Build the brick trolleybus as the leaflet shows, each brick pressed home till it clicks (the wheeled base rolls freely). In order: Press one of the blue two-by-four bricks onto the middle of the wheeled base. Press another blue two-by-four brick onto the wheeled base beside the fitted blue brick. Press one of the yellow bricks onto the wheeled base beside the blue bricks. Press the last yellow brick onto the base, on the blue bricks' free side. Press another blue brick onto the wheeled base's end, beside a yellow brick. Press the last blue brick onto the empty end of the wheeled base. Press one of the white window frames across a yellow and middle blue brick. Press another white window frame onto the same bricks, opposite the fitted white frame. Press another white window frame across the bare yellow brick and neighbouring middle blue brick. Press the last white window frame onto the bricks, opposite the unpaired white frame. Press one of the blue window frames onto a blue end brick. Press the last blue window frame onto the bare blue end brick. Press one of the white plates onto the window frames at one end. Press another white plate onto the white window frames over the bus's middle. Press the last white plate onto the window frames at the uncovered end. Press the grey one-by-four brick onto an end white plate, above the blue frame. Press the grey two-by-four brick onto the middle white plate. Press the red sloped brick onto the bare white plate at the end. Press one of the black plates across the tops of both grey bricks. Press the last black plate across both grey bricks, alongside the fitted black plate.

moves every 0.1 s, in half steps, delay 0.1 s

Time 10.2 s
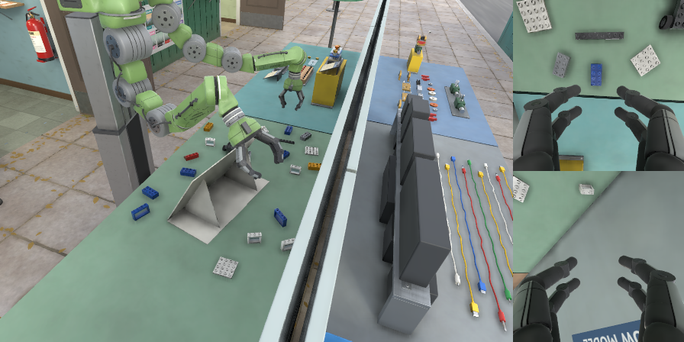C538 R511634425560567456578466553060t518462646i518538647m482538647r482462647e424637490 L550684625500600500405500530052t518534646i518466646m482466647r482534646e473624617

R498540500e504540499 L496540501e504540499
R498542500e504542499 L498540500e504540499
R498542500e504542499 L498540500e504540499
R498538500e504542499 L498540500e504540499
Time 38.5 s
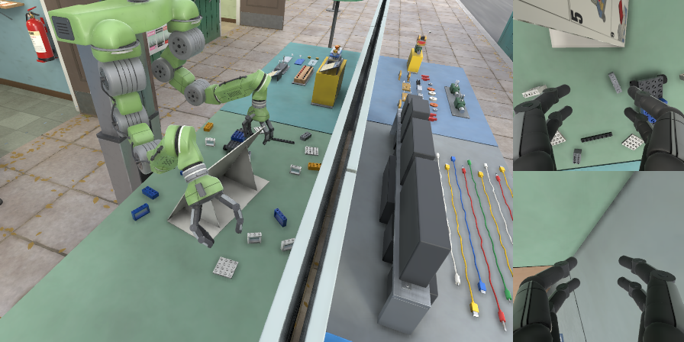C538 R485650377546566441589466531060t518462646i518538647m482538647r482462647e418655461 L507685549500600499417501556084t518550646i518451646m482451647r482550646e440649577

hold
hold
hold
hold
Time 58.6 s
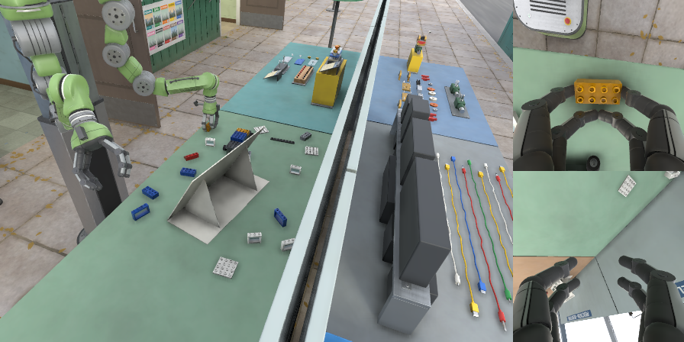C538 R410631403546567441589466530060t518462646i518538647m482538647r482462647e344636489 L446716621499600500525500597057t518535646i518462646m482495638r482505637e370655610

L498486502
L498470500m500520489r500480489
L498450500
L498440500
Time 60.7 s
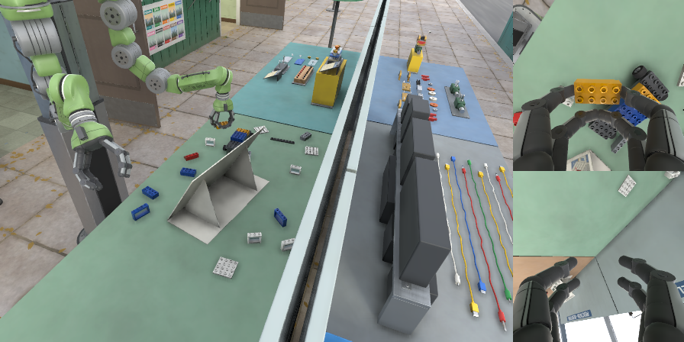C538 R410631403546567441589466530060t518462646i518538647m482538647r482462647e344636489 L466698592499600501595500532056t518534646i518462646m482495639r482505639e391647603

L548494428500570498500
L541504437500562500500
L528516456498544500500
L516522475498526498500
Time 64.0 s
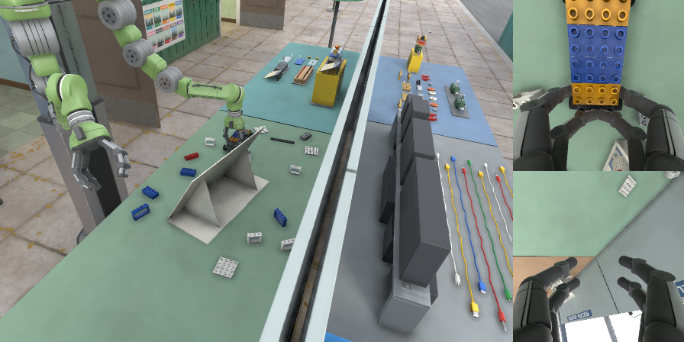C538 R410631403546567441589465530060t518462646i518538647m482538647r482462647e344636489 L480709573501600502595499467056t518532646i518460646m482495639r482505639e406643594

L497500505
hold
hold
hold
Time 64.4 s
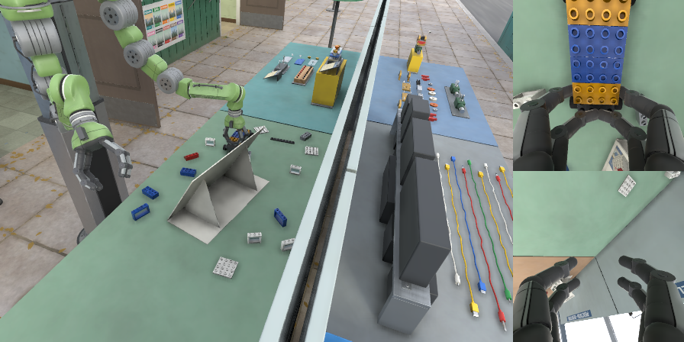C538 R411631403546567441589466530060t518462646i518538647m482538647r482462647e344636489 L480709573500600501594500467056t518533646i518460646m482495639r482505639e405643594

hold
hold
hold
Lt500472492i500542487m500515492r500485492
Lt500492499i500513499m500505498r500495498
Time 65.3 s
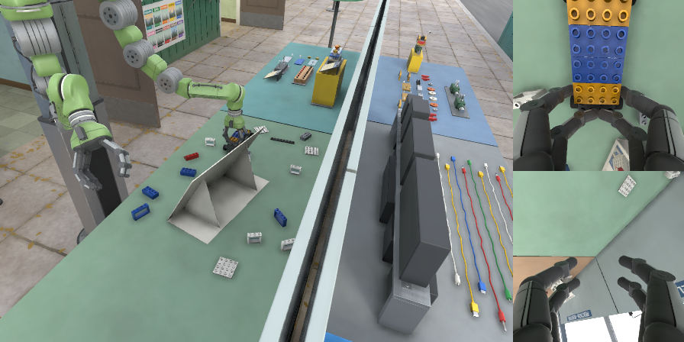C538 R410631403546567441589466530060t518462646i518538647m482538647r482462647e344636489 L480709573500600500594500467061t518536646i518459647m482493640r482507640e405643594

Lt500505500i500494500m500490502r500510502
Lt500512500i500489500m500475505r500525505
Lt500513500i500489500m500468506r500532506
Lt500507500i500494500m500470505r500526504
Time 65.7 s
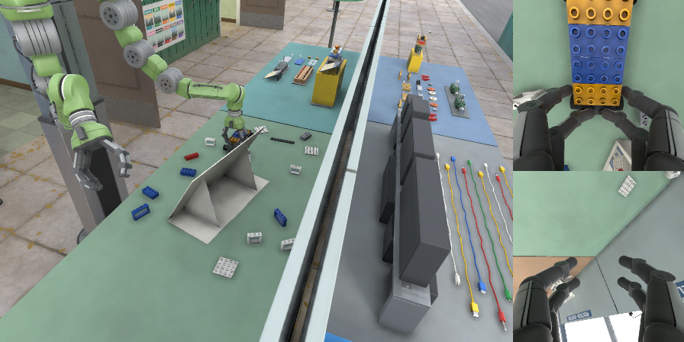C538 R410631403546567441589466530060t518462646i518538647m482538647r482462647e344636489 L480709573500600500594500467078t518545646i518451647m482478643r482520643e405643594

Lt500500501i500500499m500476502r500522502
Lt500496500i500503499m500480501r500509500
L500492500t500497500i500504500m500495500r500504500
L498464500i500504500m500501500
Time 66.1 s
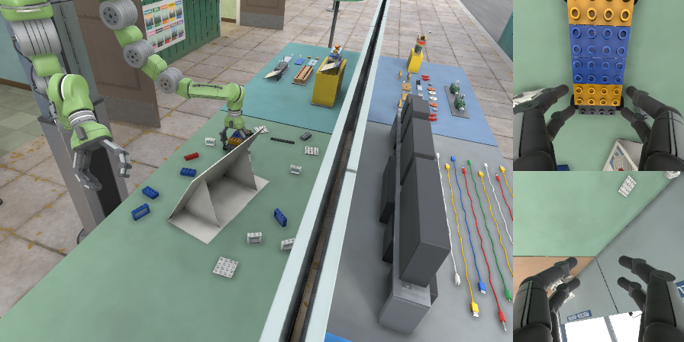C538 R410631403546567441589466530060t518462646i518538647m482538647r482462647e344636489 L480709573500600500595500467081t518546647i518450646m482451646r482545646e405643594

L493440495500498500500i500504500
L472432473i500503500
L450442448500496500500t500504500i500498500m500497500r500504500
L432466429500494500500
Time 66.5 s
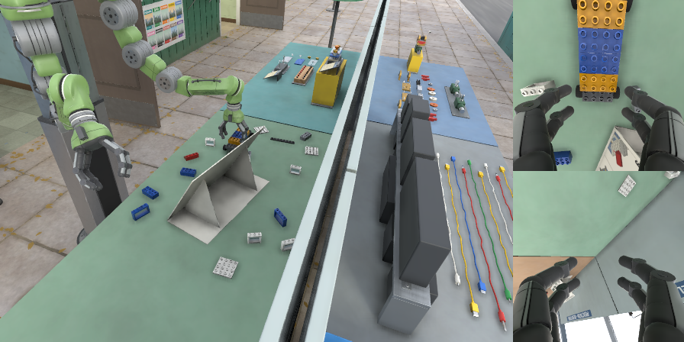C538 R410631403546567441589466530060t518462646i518538647m482538647r482462647e344636489 L478699571500600500595500468076t518545647i518453646m482453646r482546646e404642594

L423490417500494502500t500504500
L420502411500494502500
L420506411498492502500
L421506413498492502500
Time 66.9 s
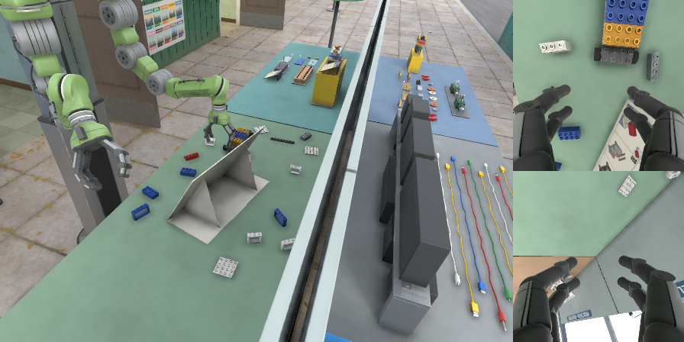C538 R410631403546567441589466530060t518462646i518538647m482538647r482462647e344636489 L462695554501600501596499472083t518550647i518451646m482451646r482549646e394644589

L421504413498494502500
L419506414498494500500
L421506417498494500500
L429512424498494502500
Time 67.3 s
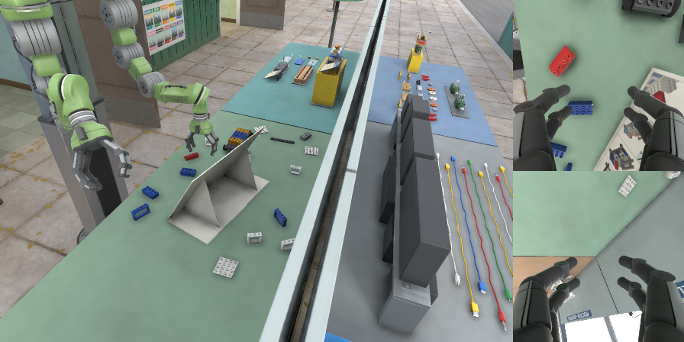C538 R410631403546567441589466530060t518462646i518538647m482538647r482462647e344636489 L443696532501600500598499478083t518550647i518451646m482450646r482549646e385645582

L441518436498494502500
L459526455498496500500
L475528476
L488518492
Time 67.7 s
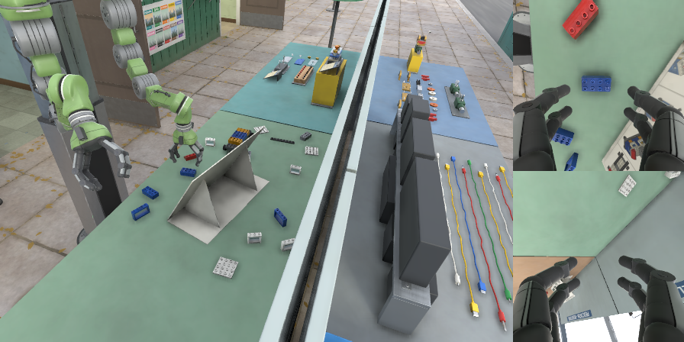C538 R410632403546567441589466530060t518462646i518538647m482538647r482462647e344636489 L432700520500600500598500482083t518550647i518451646m482450646r482549646e382645578

hold
hold
hold
hold
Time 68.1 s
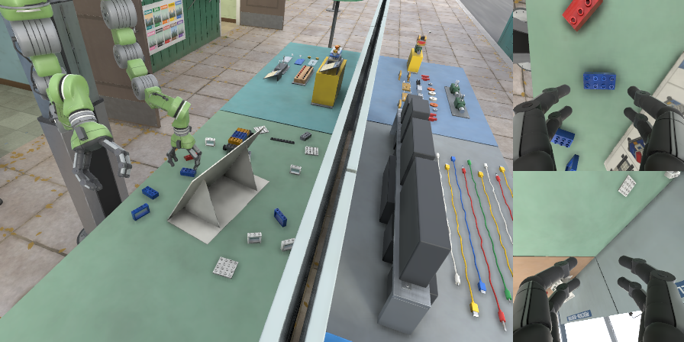C538 R410631403546567441589466530060t518462646i518538647m482538647r482462647e344636489 L431703518500600500598500482083t518550647i518451646m482450646r482549646e382645578

hold
L501498504
hold
hold
L499504504t500498500i500501500m500501500r500499500
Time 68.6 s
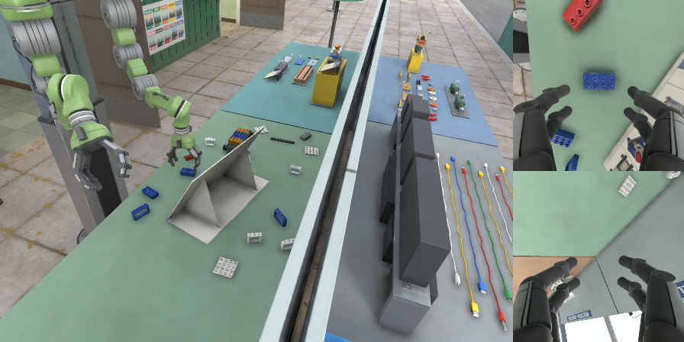C538 R410631403546567441589466530060t518462646i518538647m482538647r482462647e344636489 L431703519500600500598500482083t518550647i518451646m482450646r482549646e382645578

L498522502t500496500i500504500m500503500r500496500
L498542502t500489500i500514500m500514500r500486500
L500552500500500500500t500498500i500504500m500504500r500496500
L500550500t500491499i500514499m500514499r500486499
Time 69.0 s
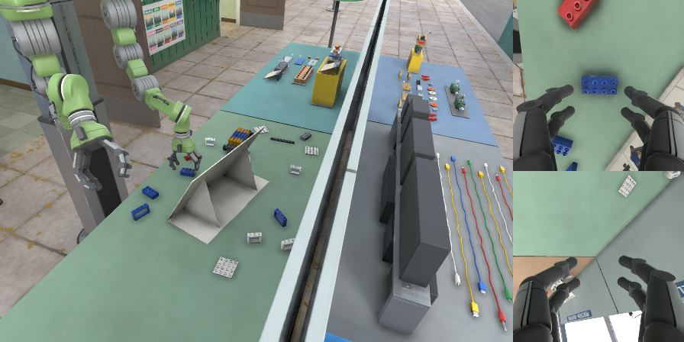C538 R410631403546567441589466530060t518462646i518538647m482538647r482462647e344636489 L431709519500600500598500482069t518543647i518458646m482458646r482542646e382646578

L498538502500500500500t500503500i500495500m500495500r500505500
L498520502
Lt500506500i500491500
L498500502i500496500
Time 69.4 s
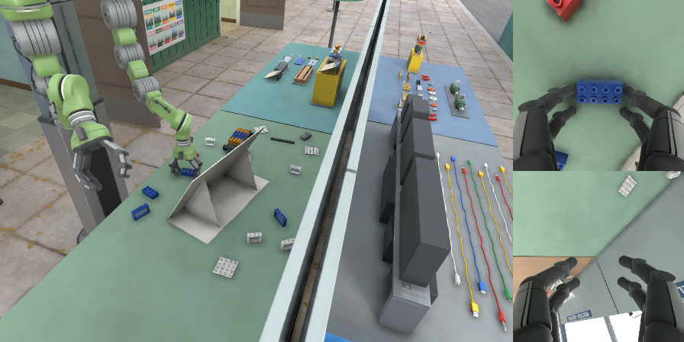C538 R410631403546567441589466530060t518462646i518538647m482538647r482462647e344636489 L431716518500600500598500482074t518545647i518455646m482455647r482544646e382648578

Lt500497500i500504500m500503500r500496500
Lt500490500i500510500m500510500r500490500
Lt500488500i500512500m500512500r500488500
Lt500488500i500512500m500512500r500488500
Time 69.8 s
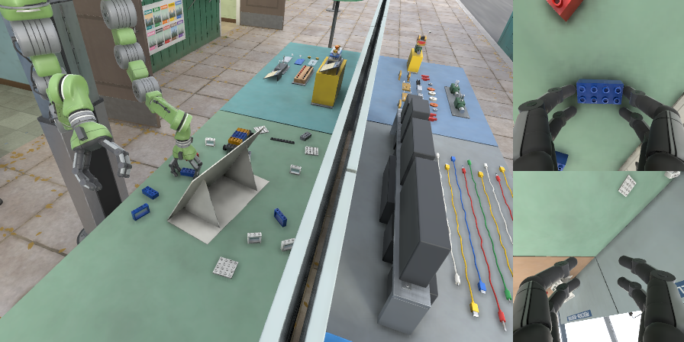C538 R410631403546567441589466530060t518462646i518538647m482538647r482462647e344636489 L431716518500600500598500482063t518540647i518460646m482460647r482539646e382648578

Lt500501500i500499500m500512500r500488500
Lt500499500i500501500m500508500r500493500
Lt500486497i500521496m500516496r500484496
Lt500471492i500540488m500531487r500469487
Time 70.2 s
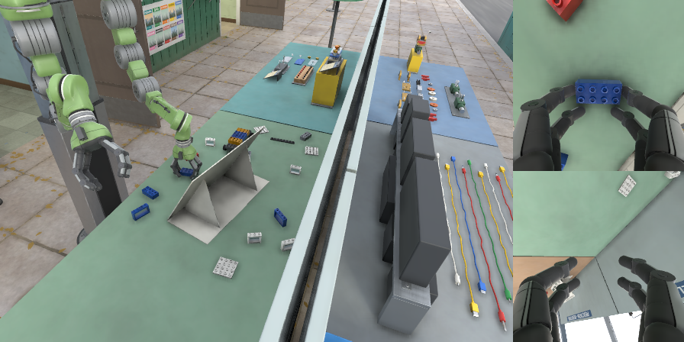C538 R410631403546567441589466530060t518462646i518538647m482538647r482462647e344636489 L431716518500600500598500482061t518538647i518461647m482473647r482527646e382648578

Lt500462486i500552478m500540478r500460478
L498492502m500528484r500472484
L498480502t500459485i500555475m500521489r500479489
L498460502r500480489
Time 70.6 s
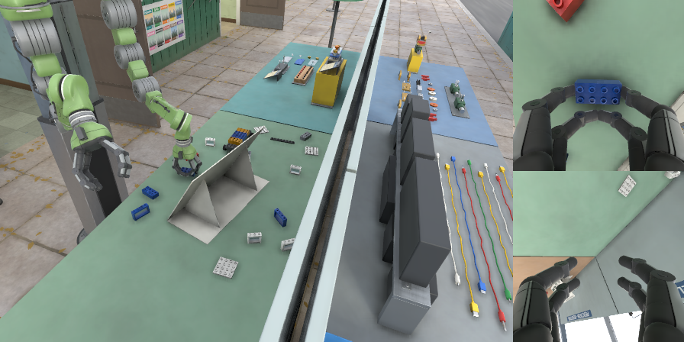C538 R410631403546567441589466530060t518462646i518538647m482538647r482462647e344636489 L431715518500600500598500482056t518535646i518463646m482495638r482505638e382648578

L498444502t500460485
L500440502
L500448502
L500470502
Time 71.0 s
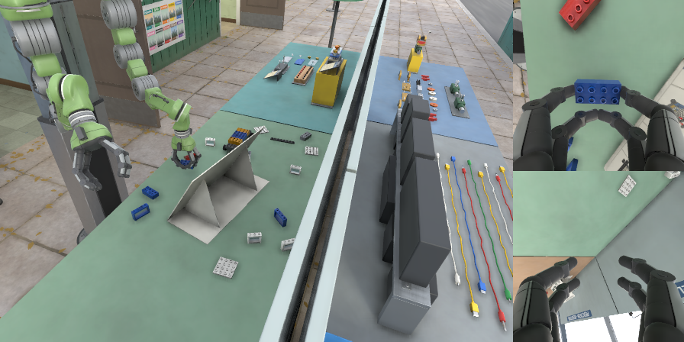C538 R410631403546567441589466530060t518462646i518538647m482538647r482462647e344636489 L431704518500600500598500482056t518535646i518462646m482495639r482505639e382646578

L498490502
hold
hold
L516496521500502500500
L539492544500504500500
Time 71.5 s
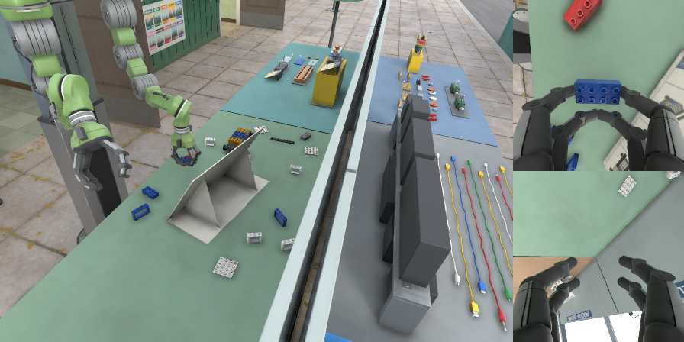C538 R410632403546567441589466530060t518462646i518538647m482538647r482462647e344636489 L432702519500600500598500481056t518535646i518462646m482495639r482505639e383645578

L557490563500506500500
L569488575500506500500
L574488580500506500500
L574486580502508500500
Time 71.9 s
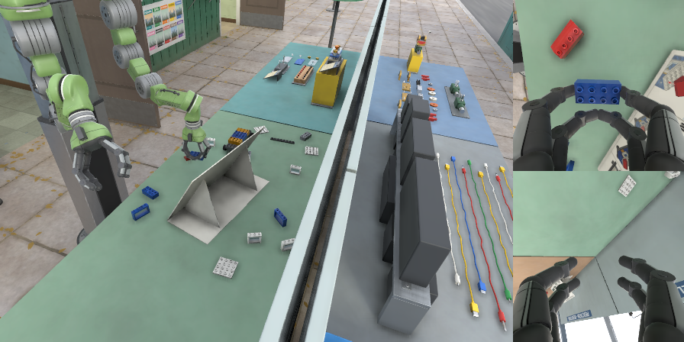C538 R410631403546567441589466530060t518462646i518538647m482538647r482462647e344636489 L443700530499600500598501478056t518535646i518462646m482495639r482505639e386645582

L572488578502508500500
L574486578500508500500
L572488580500506500500
L572490578502506498500
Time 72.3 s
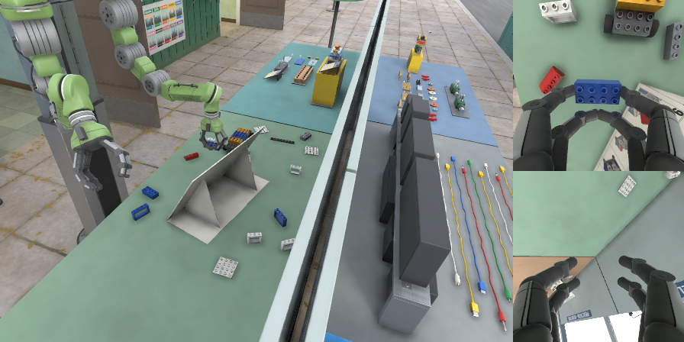C538 R410631403546567441589466530060t518462646i518538647m482538647r482462647e344636489 L461697549499600500596501472056t518535646i518462646m482495639r482505639e396642587

L567496573502506498500
L557504565500506500500
L541514547
L524520528502502498500
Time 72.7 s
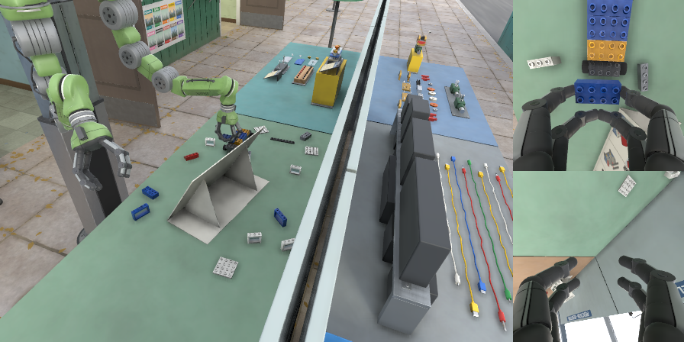C538 R410631403546567441589466530060t518462646i518538647m482538647r482462647e344636489 L475697564498600500595502468056t518535646i518462646m482495639r482505639e404640591

L508514511
L500504502
hold
hold
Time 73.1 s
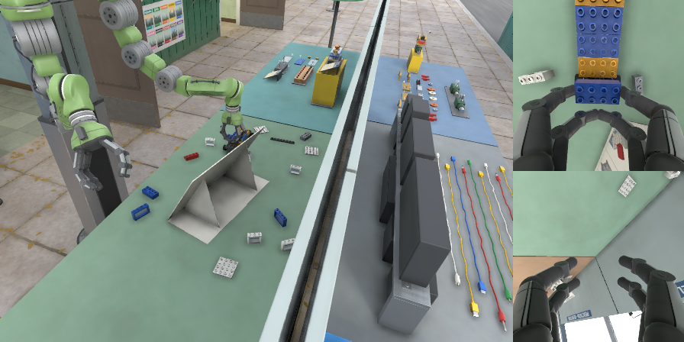C538 R410631403546567441589466530060t518462646i518538647m482538647r482462647e344636489 L477700566499600501594501467056t518535646i518462646m482495639r482505639e405640591

hold
R498498502 L498514500498500498500
L496530501496500499500
L496526503
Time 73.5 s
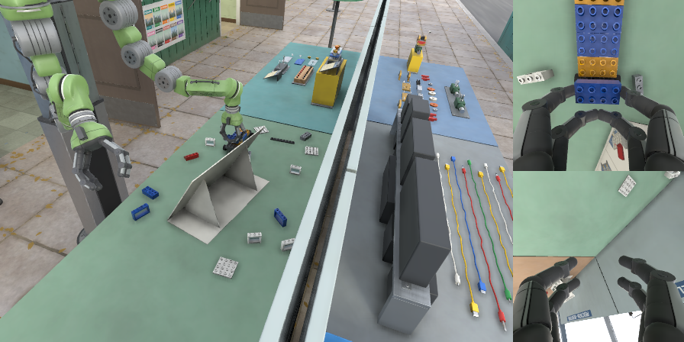C538 R410631403546567441589466530060t518462646i518538647m482538647r482462647e344636489 L477701565500600501594501467056t518535646i518462646m482495639r482505639e405640591

L498514502
L500508502500500500500
L498508502
L499506504
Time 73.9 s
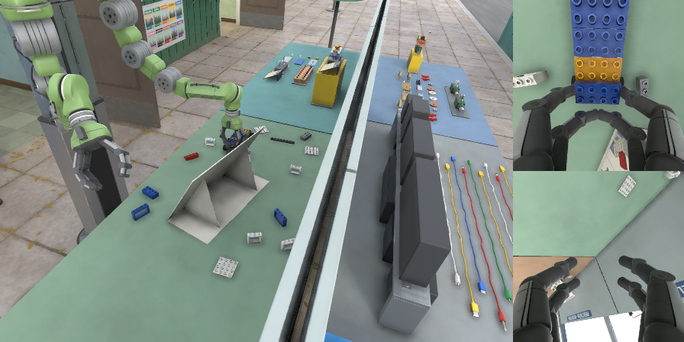C538 R410631403546567441589466530060t518462646i518538647m482538647r482462647e344636489 L477706566499600500594500467056t518535646i518462646m482495639r482505639e405641592

L497506505
L497502505
hold
L500500502
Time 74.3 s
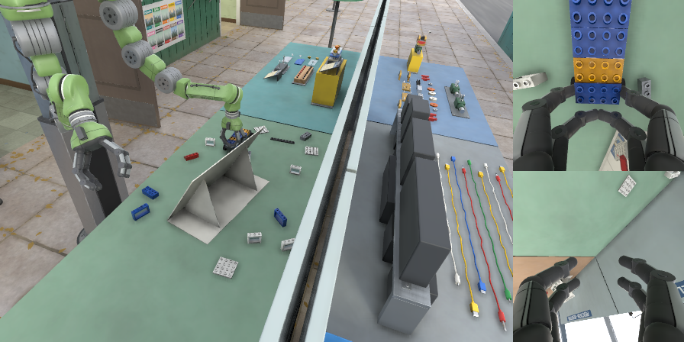C538 R410631403546567441589466530060t518462646i518538647m482538647r482462647e344636489 L477707566499600500594501467056t518535646i518462646m482495639r482505639e404642592

L502502500
L500508500
L498514502
L498520502
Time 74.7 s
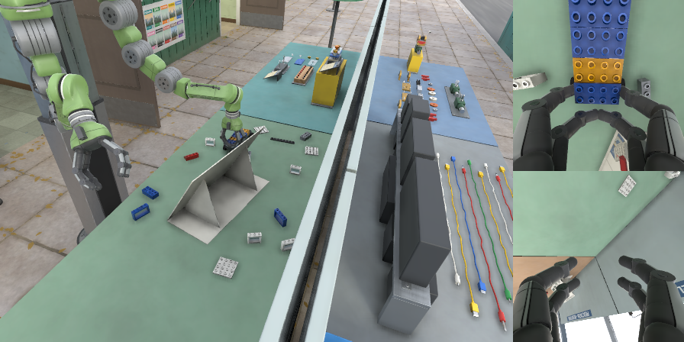C538 R410631403546567441589465530060t518462646i518538647m482538647r482462647e344636489 L477707566499600500594500467056t518534646i518462646m482495639r482505639e405642592

L498526502
L498530502
L496532503
hold
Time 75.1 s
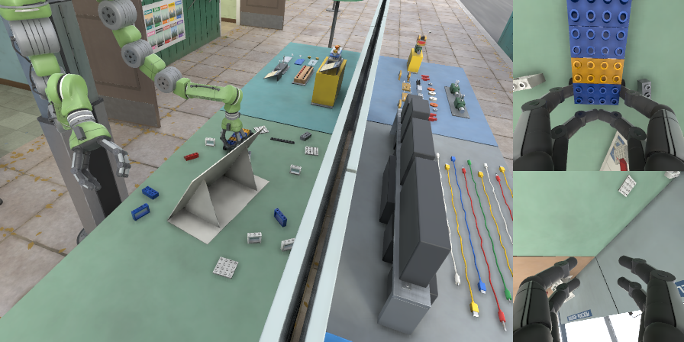C538 R410631403546567441589465530060t518462646i518538647m482538647r482462647e344636489 L478709566500600500594500467056t518533646i518460646m482495639r482505639e406641591

L494526503
L494512503
L494500503
L497498505
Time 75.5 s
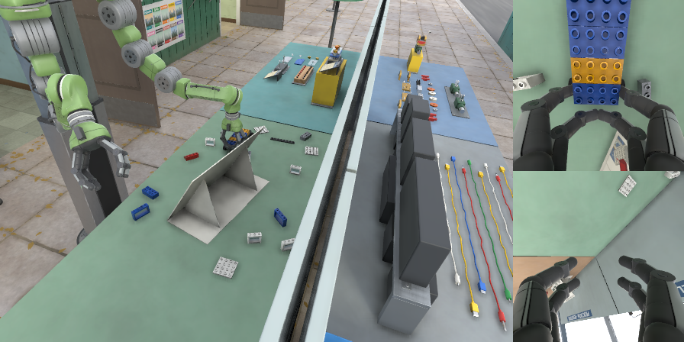C538 R410631403546567441589465530060t518462646i518538647m482538647r482462647e344636489 L477709566500600501594500467056t518533646i518461646m482495639r482505639e405641591

hold
hold
hold
hold
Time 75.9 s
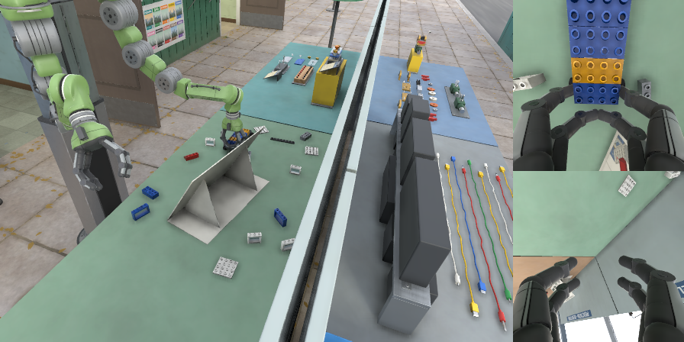C538 R410631403546567441589466530060t518462646i518538647m482538647r482462647e344636489 L478708566499600500594500467056t518533646i518461646m482495639r482505639e405642592

hold
hold
Lt500480494i500532492m500511494r500489494
Lt500501500i500501500m500501500r500499500
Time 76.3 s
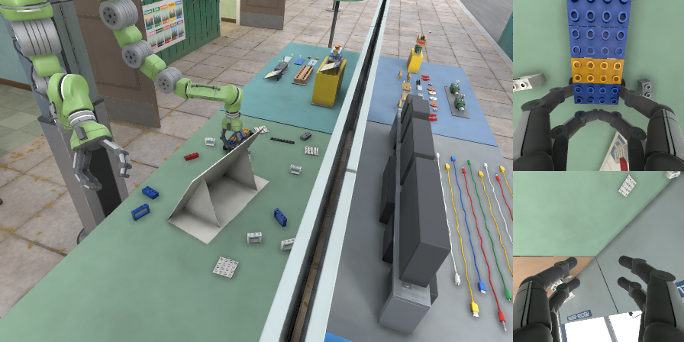C538 R410631403546567441589466530060t518462646i518538647m482538647r482462647e344636489 L477708566499600500594500467056t518533646i518461647m482495639r482505639e405642592

Li500499500m500499500r500501500
Lt500501500i500499500m500499500r500501500
Lt500501500i500499500m500499500r500501500
Lt500502500i500498500m500498500r500502500
Lt500508500i500492500m500484503r500516503
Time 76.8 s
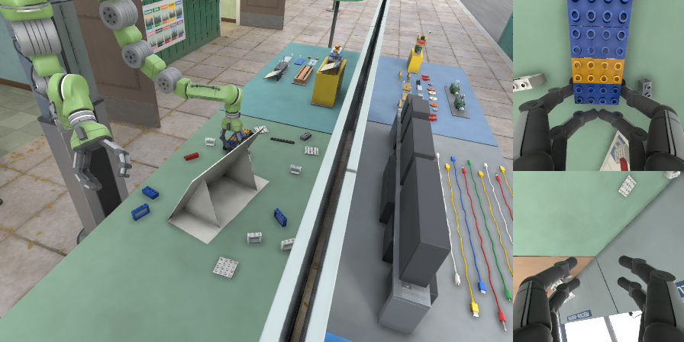C538 R410631403546567441589466530060t518462646i518538647m482538647r482462647e344636489 L477708566499600500594501467063t518537646i518458647m482492640r482507640e405642592

Lt500514501i500487500m500469506r500531506
Lt500510501i500490500m500469506r500532506
Lt500503500i500496500m500478503r500523503
Lt500498500i500502500m500488501
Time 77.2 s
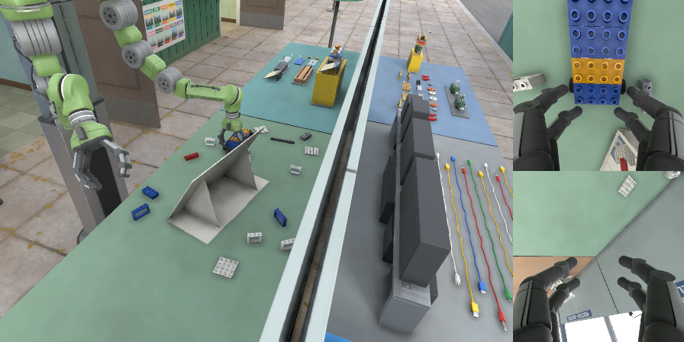C538 R410631403546567441589466530060t518462646i518538647m482538647r482462647e344636489 L477709566499600500594501467086t518549647i518447647m482463646r482537646e405642592

Lt500497500i500504500r500505500
L498482500i500505500m500497500r500503500
L498452500i500505500
L486434490500486500500t500504500i500499500m500495500r500506500
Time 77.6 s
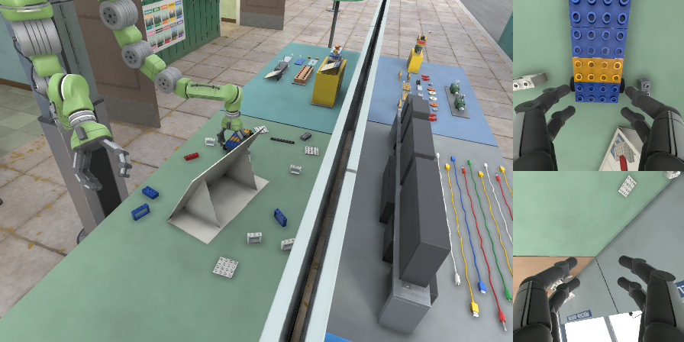C538 R410631403546567441589466530060t518462646i518538647m482538647r482462647e344636489 L477706566499600500594500467079t518546647i518451647m482455647r482545646e404642592

L463436468500462500500i500498500r500505500
L444454450500442502500e470502483
L433478437500430502500
L430496432500424502500
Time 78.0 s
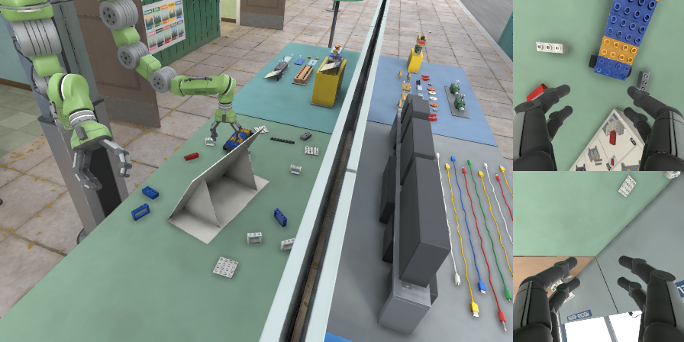C538 R410631403546567441589466530060t518462646i518538647m482538647r482462647e344636489 L469694558500600499600500498083t518550647i518450647m482451647r482549647e400641590

L430502430500420502500
L430504432500422502500
L428504432498422500500
L429502434498422500500
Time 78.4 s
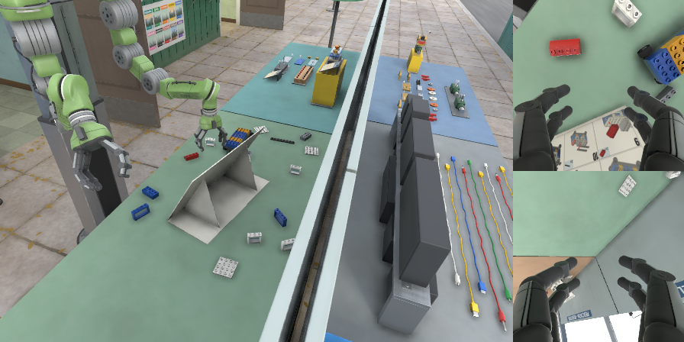C538 R410631403546567441589466530060t518462646i518538647m482538647r482462647e344636489 L454695543500600500585500553084t518550647i518450647m482451647r482549647e391641586

L429502434498420502500
L429502434498420502500
L428502432500422502500
L431502434500422502500
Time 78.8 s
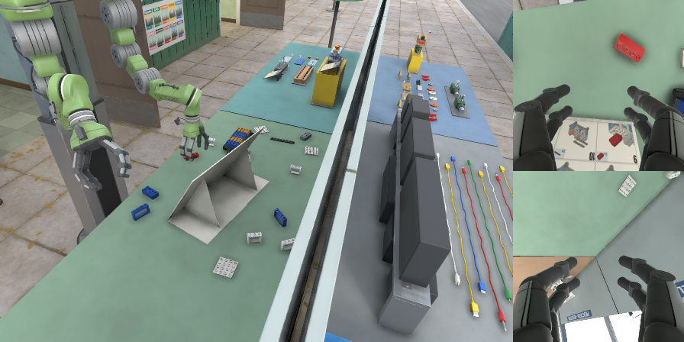C538 R410631403546567441589466530060t518462646i518538647m482538647r482462647e344636489 L437695526500600500534500594084t518550647i518450647m482451647r482550647e383639581

L431502434498422500500
L431502434498422500500
L429502434498420500500e484488468
L431500434498422500500e485490466
